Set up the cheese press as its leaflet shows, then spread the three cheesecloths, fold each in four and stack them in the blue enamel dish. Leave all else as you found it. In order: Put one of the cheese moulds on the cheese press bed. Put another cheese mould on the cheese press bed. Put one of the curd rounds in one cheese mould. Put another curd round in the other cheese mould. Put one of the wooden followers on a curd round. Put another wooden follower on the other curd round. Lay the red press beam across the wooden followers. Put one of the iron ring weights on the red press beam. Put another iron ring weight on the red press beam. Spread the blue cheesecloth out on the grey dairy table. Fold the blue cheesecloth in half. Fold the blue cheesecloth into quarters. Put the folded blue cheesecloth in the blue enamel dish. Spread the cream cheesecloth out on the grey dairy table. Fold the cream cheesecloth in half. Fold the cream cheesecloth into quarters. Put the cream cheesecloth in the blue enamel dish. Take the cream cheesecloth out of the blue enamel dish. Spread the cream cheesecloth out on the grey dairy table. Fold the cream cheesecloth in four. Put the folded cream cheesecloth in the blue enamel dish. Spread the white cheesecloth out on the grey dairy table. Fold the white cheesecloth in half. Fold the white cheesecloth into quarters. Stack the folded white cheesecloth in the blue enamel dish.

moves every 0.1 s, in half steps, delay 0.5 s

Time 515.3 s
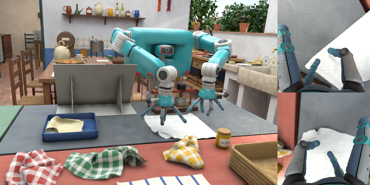C515 R532598498500600500519500598031t500478623i596500608m500523623r404500608e480518543 L586597527500600500524500403032t500523623i597500608m500477623r404500608e620524588

R494494523500476500500 L495502495
R496494517500484500500 L497500495
R498494510500492500500
hold
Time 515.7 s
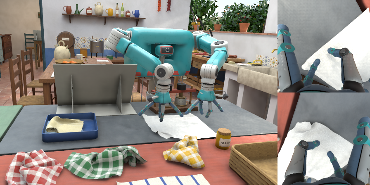C515 R530596506500600500492500600031t500478623i596500608m500523623r404500608e473514542 L584599524500600500524500403032t500523623i597500608m500477623r404500608e614526587

hold
hold
L500504500
L500512498
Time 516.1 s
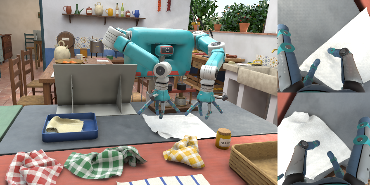C515 R529595510500600500477500597031t500478623i596500608m500523623r404500608e470513542 L584599523500600500524500403032t500523623i597500608m500477623r404500608e611527587

L500522498498500500500
L500526498
L500526498498500501500
L500522500
L500518502
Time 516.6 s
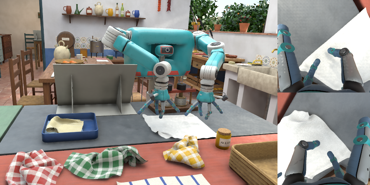C515 R529595510500600500477500597031t500478623i596500608m500523623r404500608e470513542 L584600523500600500524500403032t500523623i597500608m500477623r404500608e610528587

L500512502
hold
hold
hold
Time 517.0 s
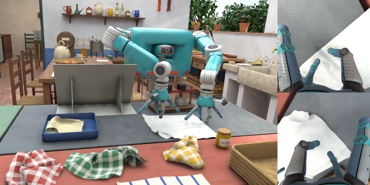C515 R529595510500600500477500597031t500478623i596500608m500523623r404500608e470513542 L584606522499600499524499403032t500523623i597500608m500477623r404500608e607532588

R501498502 L503500503
R503498505 L507500506
R506498508 L514500510m500499501
R508498510 L520500511
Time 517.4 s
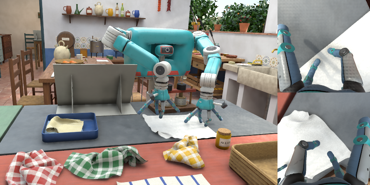C515 R529595510500600500477500597031t500478623i596500608m500523623r404500608e470513542 L584608522499600499524499403031t500523623i597500608m500478623r404500608e606533588

R508500510 L521500513
R506500510 L521500513
R506500510 L519502513502500499500
R506498510 L519502513m500497502
R508498510 L521500513
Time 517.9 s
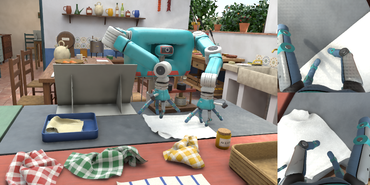C515 R529595511500600500477500597031t500478623i596500608m500523623r404500608e471513542 L586608523499600498524499403031t500523623i597500608m500478623r404500608e611532588

R508498508 L521502513
R508500508 L521502513
R506500510 L519502513
R506500510 L519502513m500496501
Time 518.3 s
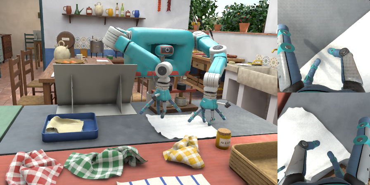C515 R531596513500600500477500597031t500478623i596500608m500523623r404500608e472513542 L590608525499600499524499403030t500522623i597500608m500479623r404500608e617531589

R506498508 L518502511
R505498505 L514502510
R503498505 L510502509m500496502
hold
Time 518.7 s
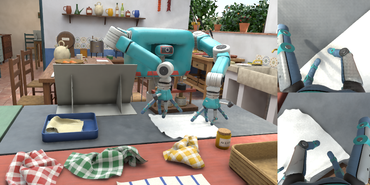C515 R533596514500600500477500597031t500478623i596500608m500523623r404500608e473513542 L594608527500600499524499403030t500523623i597500608m500479623r404500608e622530590

Lm500496502
hold
hold
R500504500 Lm500495501
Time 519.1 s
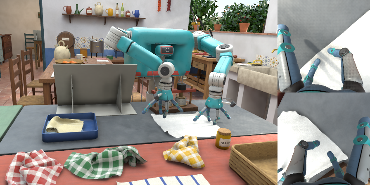C515 R534597515500600500477500597031t500478623i596500608m500523623r404500608e473513542 L597608528499600499524499403031t500523623i597500608m500478623r404500608e626529591

R498512500
R499520498
R497524497
R497528497 Lm500496502
R497528497
R499526498
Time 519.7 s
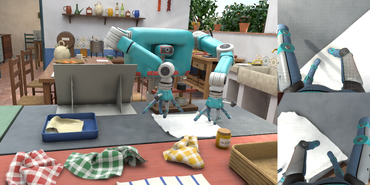C515 R534598516500600500477500597031t500478623i596500608m500523623r404500608e474514542 L597608529499600499524500403031t500523623i597500608m500478623r404500608e626529591

R500522500
R500516500
R500510502
R500504502
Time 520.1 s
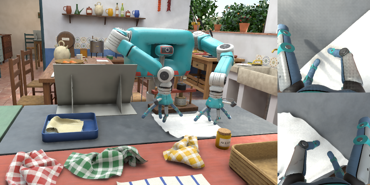C515 R533604515500600500477500597031t500478623i596500608m500523623r404500608e475518542 L597608528500600499524499403032t500522623i597500608m500477623r404500608e626529591

hold
R499504504 L501502502
Rt500498501
Rm500501501
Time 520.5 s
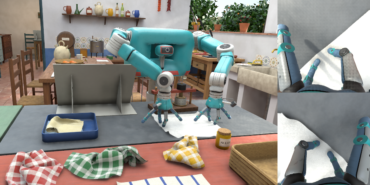C515 R533608514500600500477500597031t500478623i596500608m500523623r404500608e476521543 L597608529500600499524500403032t500523623i597500608m500477623r404500608e626529591

Rt500503501m500497501 Lt500496500m500502501
Rt500504501m500496501 Lt500495500m500504500
Rt500505500m500496500 Lt500495500m500505500
Rt500505500m500495500 Lt500495500m500505500
Rt500505500m500495500 Lt500495500m500505500
R497504503502500500500t500504500 Lt500495500m500504500
Rt500504500m500496500 Lt500495500m500504500
